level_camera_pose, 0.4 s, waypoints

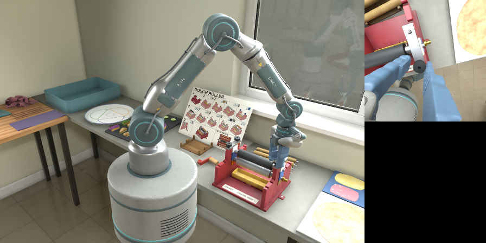R 389 648 959, 0 100 0, 29 0 -96, 34. Base. Camera 838, 0 43 90, 100 0 0
R597662490500600500529500404034 B500500500

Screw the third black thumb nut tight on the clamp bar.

R599662490500600500576500435034
